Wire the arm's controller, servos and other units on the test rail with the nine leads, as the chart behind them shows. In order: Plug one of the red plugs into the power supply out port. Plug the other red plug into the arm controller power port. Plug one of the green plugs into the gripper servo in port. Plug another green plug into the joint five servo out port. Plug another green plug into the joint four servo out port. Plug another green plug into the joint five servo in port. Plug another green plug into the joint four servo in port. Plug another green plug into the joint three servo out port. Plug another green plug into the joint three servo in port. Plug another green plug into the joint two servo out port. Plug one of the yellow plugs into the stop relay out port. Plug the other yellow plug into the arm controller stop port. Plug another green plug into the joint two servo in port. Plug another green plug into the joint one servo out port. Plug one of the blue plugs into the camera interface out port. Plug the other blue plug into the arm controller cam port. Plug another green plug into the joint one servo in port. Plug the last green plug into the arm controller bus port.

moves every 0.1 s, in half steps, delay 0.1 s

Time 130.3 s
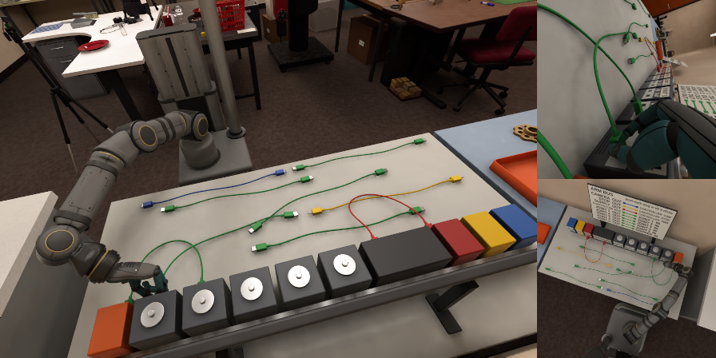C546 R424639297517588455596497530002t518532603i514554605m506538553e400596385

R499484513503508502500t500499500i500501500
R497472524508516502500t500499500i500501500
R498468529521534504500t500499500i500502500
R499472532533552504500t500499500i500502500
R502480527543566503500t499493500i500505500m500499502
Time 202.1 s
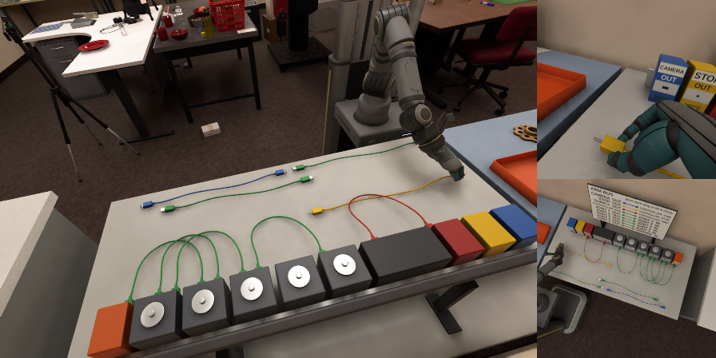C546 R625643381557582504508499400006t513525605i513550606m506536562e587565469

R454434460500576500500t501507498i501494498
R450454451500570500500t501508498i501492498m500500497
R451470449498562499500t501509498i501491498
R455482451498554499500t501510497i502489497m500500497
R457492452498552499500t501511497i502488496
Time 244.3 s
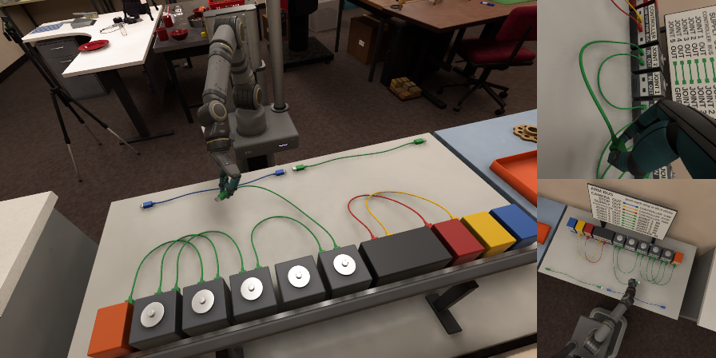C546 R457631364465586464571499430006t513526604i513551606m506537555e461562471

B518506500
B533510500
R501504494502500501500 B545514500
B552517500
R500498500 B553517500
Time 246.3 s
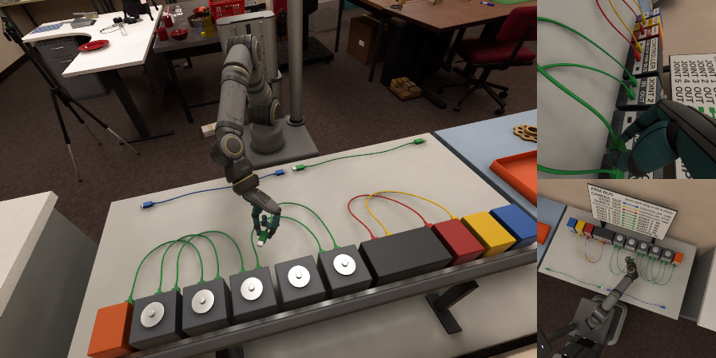C546 R485631331482586453594501466006t513526604i513551606m506537555e475564433

R536534461500426500500t501511497i502489496
R523538462500436500500t501512497i502488496
R514536466501450498500m500500499
R507526474500470500500
R503512480500486500500
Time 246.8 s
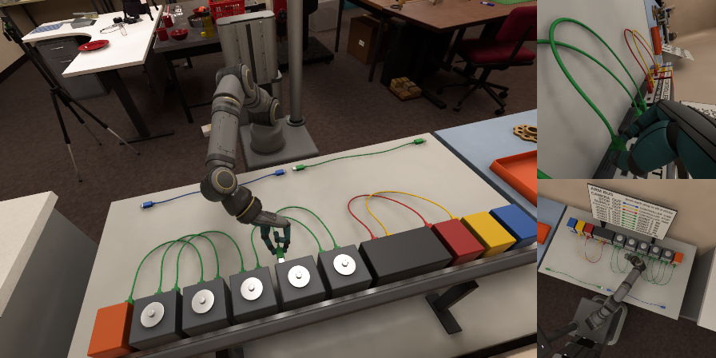C546 R493638322509586450598500518005t513526604i513551606m506538553e469577415

R502504489
Rt501508497i501491497
Rt501505498i501494498m500500501
R500498500m500500502
hold
hold
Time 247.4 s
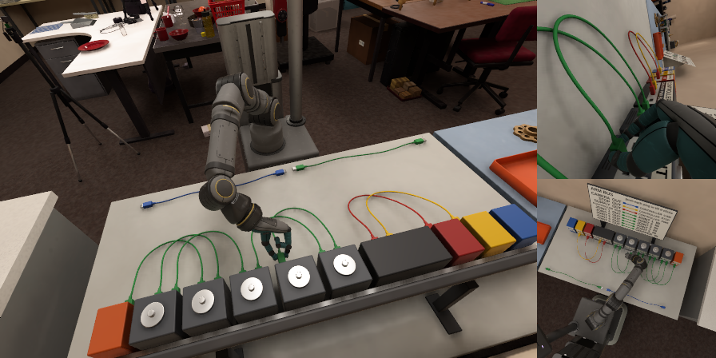C546 R494639320511586451598500522006t513526604i513551606m506538554e468581411

R501498494504500493500
R504498490507500488500
R503498488507500488500
R502498489m500499501
R504498490
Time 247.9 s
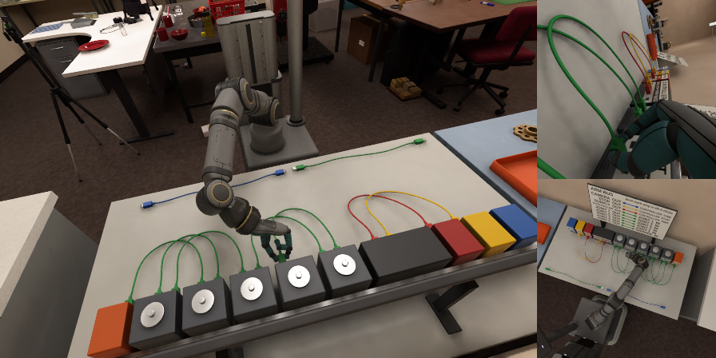C546 R494639319515587454597494522006t513526604i513551606m506538555e468583409

R504500490
R502500492
R501500491
hold
hold
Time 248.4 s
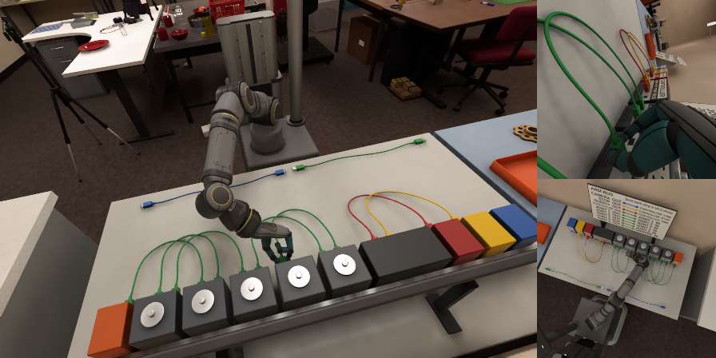C546 R495639317516587454597494522006t514526604i513551606m506537556e468585408

Rt500508498i501493498
Ri501492498
Rt500510498i501491498m500501499
Rt499511497i501490497m500501498
Rt500519493i503480492m500501499
Rt502529486i506469484
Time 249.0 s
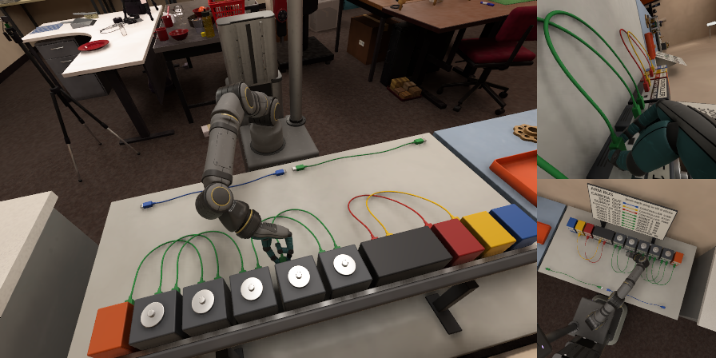C546 R495639317516587454597494522005t514527604i513551606m506537555e468586407

R499500494499498502500t504535481i508465479
R498500492498494503500m500500499
R498500487497490505500
R498500485498488508500t503533482
R497500482499488506500
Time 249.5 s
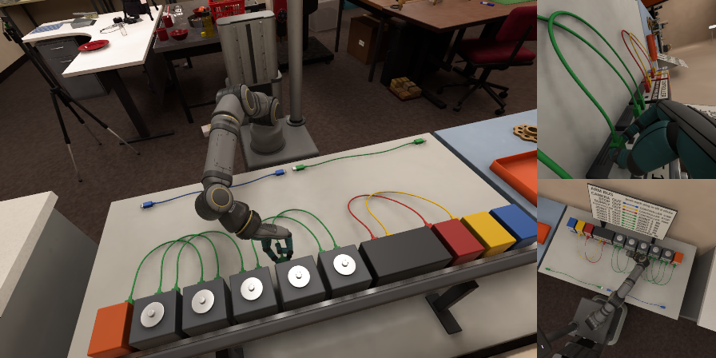C546 R495639317516587454597495525003t514528604i513551606m506538554e468587406

R497500482500488504500
R495502481499490502500
R496504479499492502500i508464478m500500499
R496504476
R496504479
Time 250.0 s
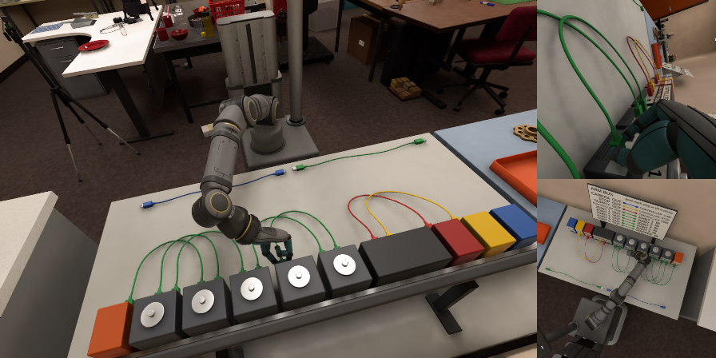C546 R494639315518588455595498533003t516529604i513551606m506538553e469594402

R498502480498504499500
R502502482498510499500
R502502485497512501500
R503504488497510501500
hold
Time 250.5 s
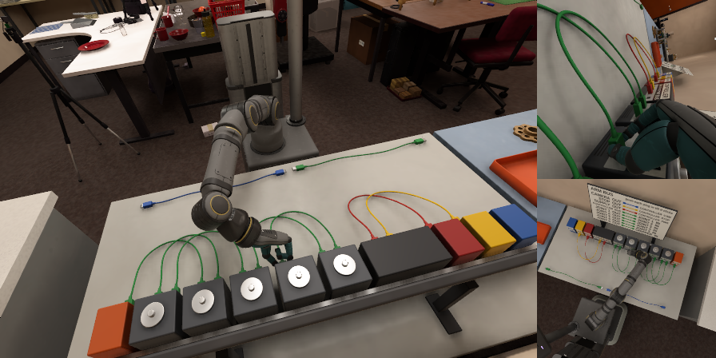C546 R495639313517588455595498532002t518530603i513552606m506538553e470595401

hold
hold
hold
R500500496t499517494i503479492
R500496504t499500500i500499500
R496484514502506501500t500499500i500501500
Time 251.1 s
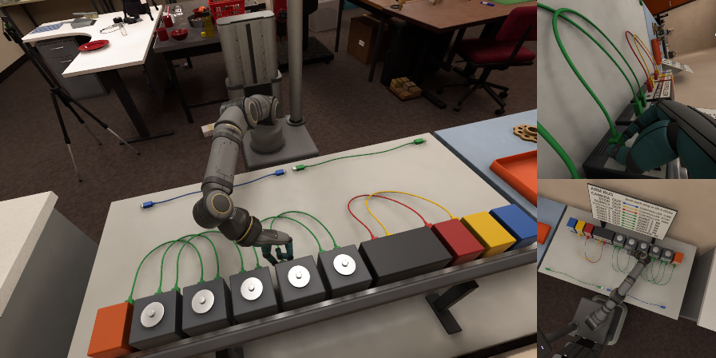C546 R495639313516588454595498530003t518530603i513552606m506538553e470594402

R492472525508514502500t500499500i500502500
R485466533521530504500t500499499i500501499
R481468535533548504500t500498499i500502499
R476476532543560503500t498493500i500507499m500499504
R472482530547564500500t496494501i499505500m500500505
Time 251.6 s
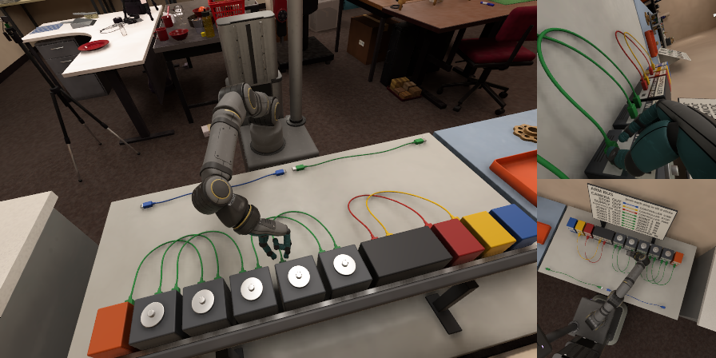C546 R492634318508592461599498515007t518527603i513555606m506538553e470585407

R469486528547566496500t496495501m500500505
R464490527546566493500t497498501m499500505
R463492526545566488500i500499500m499500504
R462494528543566484500m500499503
R460496527541566478500t499500500m500500502
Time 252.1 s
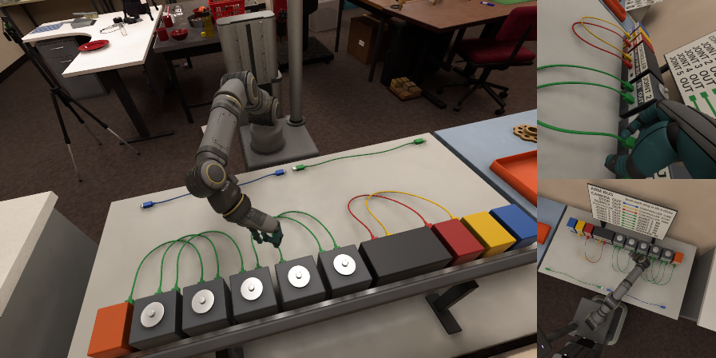C546 R486632325499600492594498467016t514520604i513560606m505537560e471579412

R457498528539566475500
R456500527537566471500m500500501
R456502529534566467500
R454502528531566465500
R455502531528566461500
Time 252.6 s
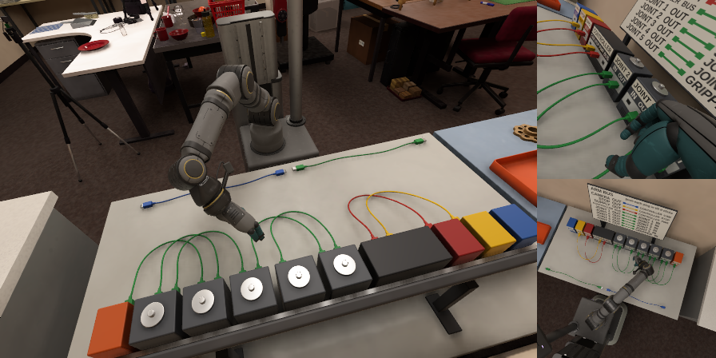C546 R477631332520597516567498426015t513520604i513559606m505536562e469576416

R455502531523566458500
R457502532518562459500
R469502523511544471500
R484500511507524485500
hold
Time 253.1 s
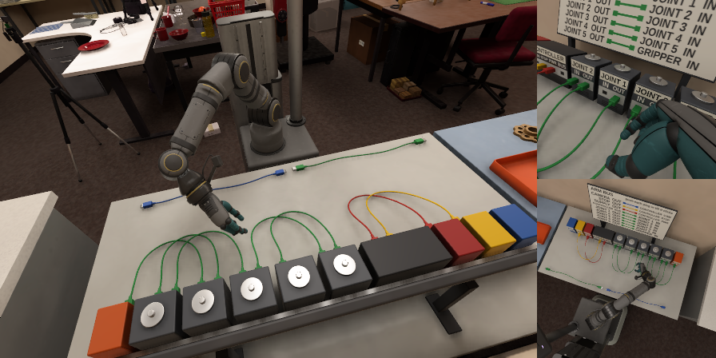C546 R470631338552584515530499405015t513520604i513559606m505536562e466571424

hold
R500500500
hold
B497501500
B490506500
B479512500
